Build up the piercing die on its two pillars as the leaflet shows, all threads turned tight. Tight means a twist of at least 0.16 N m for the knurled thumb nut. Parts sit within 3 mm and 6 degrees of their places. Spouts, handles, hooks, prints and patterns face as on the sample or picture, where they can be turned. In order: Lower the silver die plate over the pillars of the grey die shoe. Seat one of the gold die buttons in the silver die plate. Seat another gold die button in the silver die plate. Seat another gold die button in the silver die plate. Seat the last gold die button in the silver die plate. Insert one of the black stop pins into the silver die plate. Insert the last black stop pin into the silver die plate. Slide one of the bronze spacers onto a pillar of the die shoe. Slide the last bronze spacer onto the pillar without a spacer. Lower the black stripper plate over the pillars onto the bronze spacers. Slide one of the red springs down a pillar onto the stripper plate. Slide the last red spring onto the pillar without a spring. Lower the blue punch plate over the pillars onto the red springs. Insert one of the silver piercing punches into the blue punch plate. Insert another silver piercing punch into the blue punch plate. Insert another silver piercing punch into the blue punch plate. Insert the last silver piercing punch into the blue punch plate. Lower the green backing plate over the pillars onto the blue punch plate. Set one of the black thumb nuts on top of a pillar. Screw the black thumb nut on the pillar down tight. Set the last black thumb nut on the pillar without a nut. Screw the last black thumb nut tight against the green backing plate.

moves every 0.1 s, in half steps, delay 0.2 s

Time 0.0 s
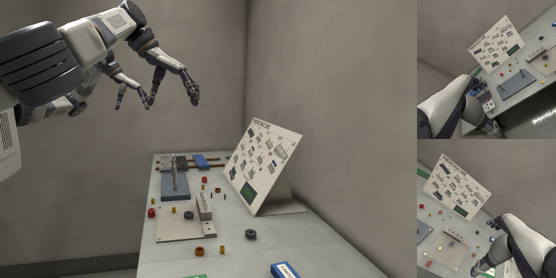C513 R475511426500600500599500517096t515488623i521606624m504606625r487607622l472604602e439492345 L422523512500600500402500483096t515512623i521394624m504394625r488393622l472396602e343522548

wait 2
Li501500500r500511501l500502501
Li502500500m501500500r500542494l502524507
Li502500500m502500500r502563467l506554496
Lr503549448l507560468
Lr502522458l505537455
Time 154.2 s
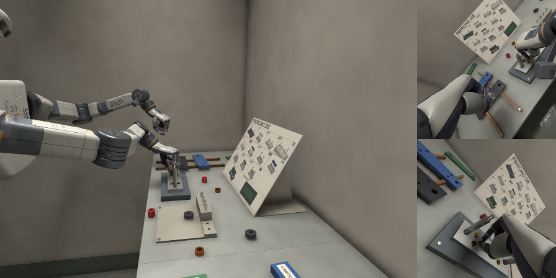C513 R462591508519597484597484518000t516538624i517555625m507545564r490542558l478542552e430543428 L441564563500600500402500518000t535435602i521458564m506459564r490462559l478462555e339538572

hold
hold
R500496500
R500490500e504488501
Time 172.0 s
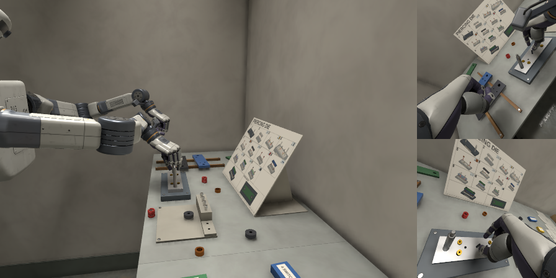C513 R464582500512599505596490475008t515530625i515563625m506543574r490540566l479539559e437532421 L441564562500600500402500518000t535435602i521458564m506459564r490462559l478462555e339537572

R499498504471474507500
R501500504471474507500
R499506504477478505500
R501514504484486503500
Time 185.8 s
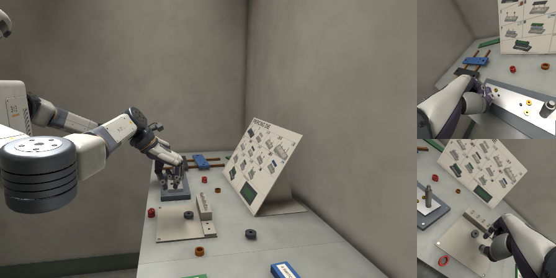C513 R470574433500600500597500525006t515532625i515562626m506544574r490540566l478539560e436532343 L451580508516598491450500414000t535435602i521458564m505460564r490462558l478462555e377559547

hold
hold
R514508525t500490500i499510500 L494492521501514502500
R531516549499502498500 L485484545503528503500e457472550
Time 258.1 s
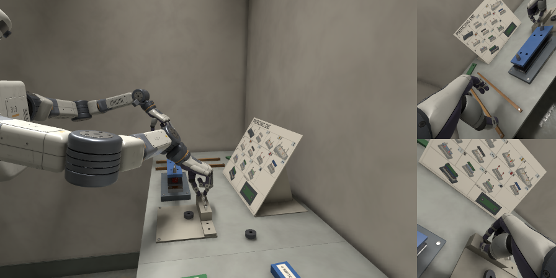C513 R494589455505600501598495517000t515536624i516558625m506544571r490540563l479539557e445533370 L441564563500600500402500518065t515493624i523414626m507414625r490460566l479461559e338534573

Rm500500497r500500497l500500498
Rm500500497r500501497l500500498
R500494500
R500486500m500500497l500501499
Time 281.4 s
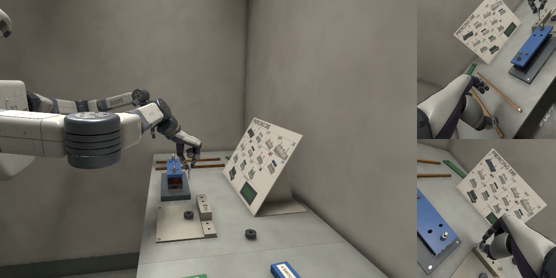C513 R479567471504600502591495540000t515536624i516557626m507544564r490542558l479542553e447523377 L441564562500600500402500518065t515493624i523414626m507414625r490460566l479461559e338534573

R456486579500520500500
R466494557500514500500
R482508529500508500500
R494514513
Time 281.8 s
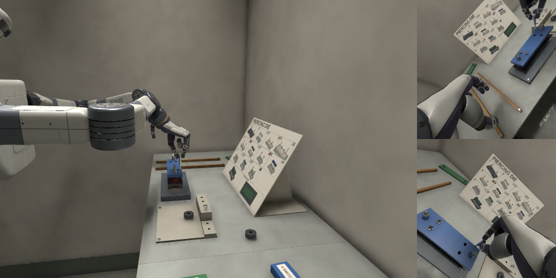C513 R470564487504600501596495527000t515536624i516557626m507544564r490542558l479542553e446521396 L441564563500600500402500518065t515493624i523414626m507414625r490460566l479461559e338533573

R501514502
hold
hold
hold
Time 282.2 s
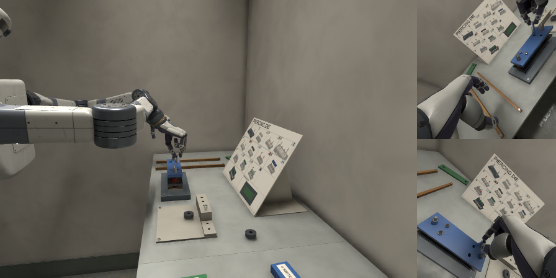C513 R470566489504600501597496525000t515536624i516557626m507544564r490542558l479542553e445522398 L441564562500600500402500518065t515493624i523414626m507414625r490460566l479461559e338533573

R498502501
R498504501
R498506501
R500508500
R500510500
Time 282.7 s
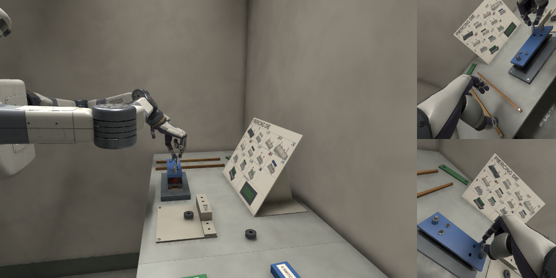C513 R469567489504600501597495526000t515536624i516557626m507544564r490542558l479542553e445523398 L441564562500600500402500518065t515493624i523414626m507414625r490460566l479461559e338533573

R499510498
hold
hold
hold
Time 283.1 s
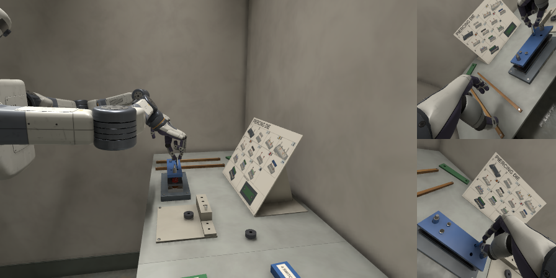C513 R469569489504600501597495526000t515536624i516557626m507544564r490542558l479542553e445524398 L441564562500600500402500518065t515493624i523414626m507414625r490460566l479461559e338533573

R500510500
R500522500
R500530500
R501530502
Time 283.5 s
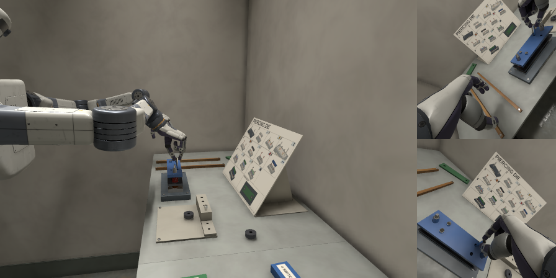C513 R469570489504600501597495526000t515536624i516557626m507544564r490542558l479542553e445525398 L441564562500600500402500518065t515493624i523414626m507414625r490460566l479461559e338533573

R501526502
R500526500
R500520500
R500516500e501498502
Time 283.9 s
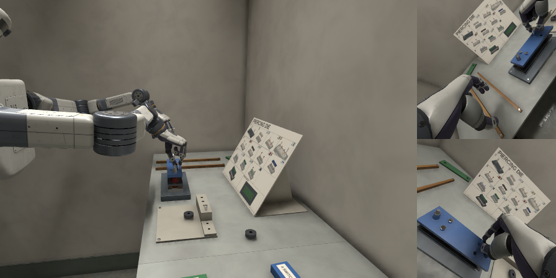C513 R469575489504600501597495526000t515536624i516557626m507544564r490542558l479542553e445528398 L441564562500600500402500518065t515493624i523414626m507414625r490460566l479461559e338533573

R500508500t500508498i502490497e501498502
Re501498502
hold
hold
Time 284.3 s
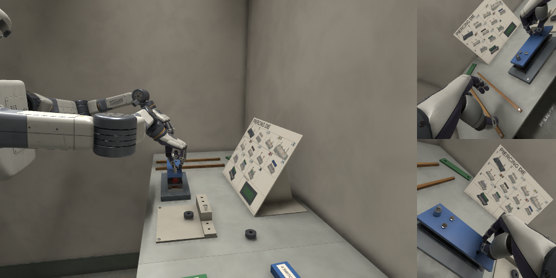C513 R469577489505600501597495525000t515536624i516557626m507544564r490542558l479542553e445528398 L441564562500600500402500518065t515493624i523414626m507414625r490460566l479461559e338534573

R504504501
R507504502
R504504505
R498504507
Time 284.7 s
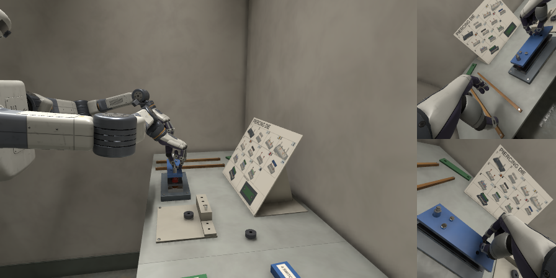C513 R470577489505600501597495525000t515535625i517556626m507544564r490542558l479542553e445528398 L441564562500600500402500518065t515493624i523414626m507414625r490460566l479461559e338534573

R491504505
R490502501
R490502495
R495502491
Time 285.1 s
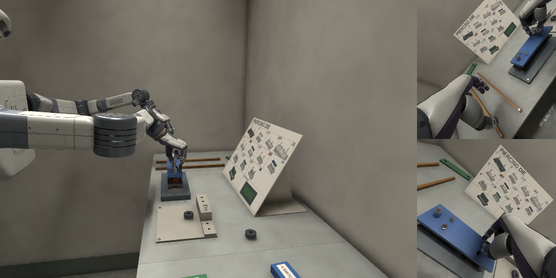C513 R469577489504600501597495525000t514535625i517556626m507544564r490542558l479542553e445528398 L441564562500600500402500518065t515493624i523414626m507414625r490460566l479461559e338534573

R499502490
R504500492
R507500496
R509500501
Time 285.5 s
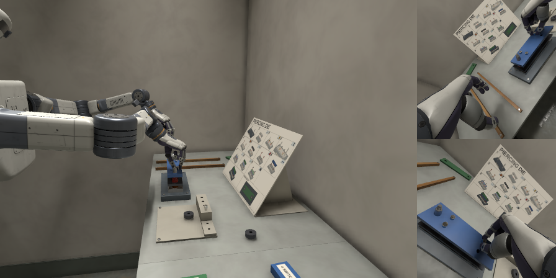C513 R469577488505600502597495526000t515537624i517558626m507544564r490542558l479542553e445528397 L441564563500600500402500518065t515493624i523414626m507414625r490460566l479461559e338534573

R505500503
R499500503
hold
Rt502509498
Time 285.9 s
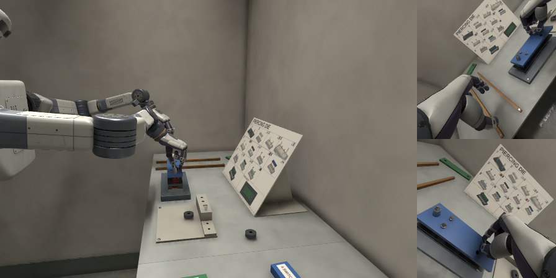C513 R470577488504600501597496526000t515535625i517556626m507544564r490542558l479542553e445528397 L441564562500600500402500518065t515493624i523414626m507414625r490460566l479461559e338534573

R498500501
hold
hold
hold
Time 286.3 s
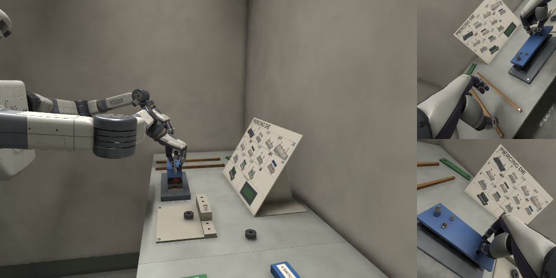C513 R469577489504600501597495526000t515536625i517556626m507544564r490542558l479542553e445528398 L441564562500600500402500518065t515493624i523414626m507414625r490460566l479461559e338534573

Rt501507498i500493498
Rt500502499i500498499
Rt500499500i500501500
Rt500497500i500503500
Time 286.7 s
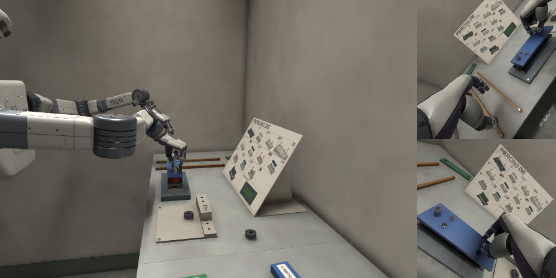C513 R469577489504600501597495526000t515535625i516557626m507544564r490542558l479542553e445528398 L441564562500600500402500518065t515493624i523414626m507414625r490460566l479461559e338534573

Rt500495500i500505500
Rt500493500i499507499m500499504r500498503l500498502
Rt500494499i499504499m500500504r500497504l500498503
Rt500495499m500500503r500499506l500499502
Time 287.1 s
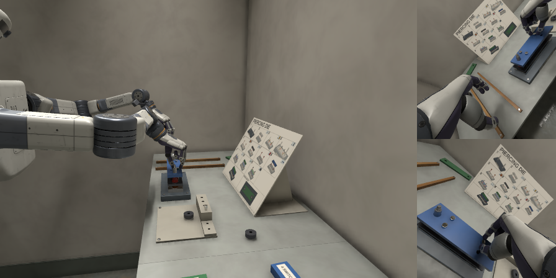C513 R469577489504600501597495526007t515531625i516562626m507544565r490542558l479541553e445528398 L441564562500600500402500518065t515493624i523414626m507414625r490460566l479461559e338534573

Rt500499500m500500502l500500502
Rt500502500i500499500m500500502r500501503
Rm500500502r500500502l500500502
Rm500500502
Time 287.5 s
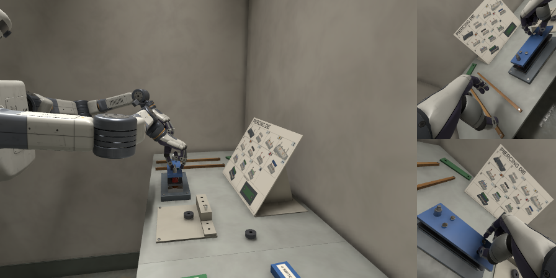C513 R469577489504600501597495526010t515528624i515564625m507543569r490541565l478540556e445528398 L441564562500600500402500518065t515493624i523414626m507414625r490460566l479461559e338534573

Rt500501500m500500502l500500502
Rm499500502
R500486500t500499500i500501500m499500502
R501458497500496500500m500500502l501499501
R511444482500490500500m500500502
R524456452500480500500e510472434
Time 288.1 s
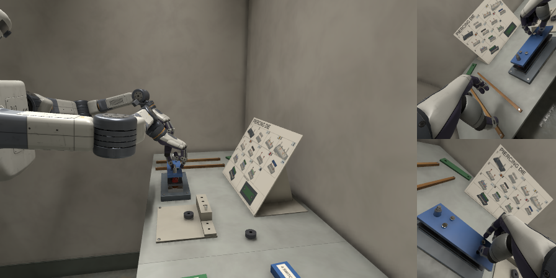C513 R469573489504600502596495527010t515529624i515564625m506543573r490540566l479539559e445527397 L441564562500600500402500518065t515493624i523414626m507414625r490460566l479461559e338534573

R539480420500472500500e509486398
R550494400500466500500e504494375
R555500392500464500500e495500367
R557500389500464500500
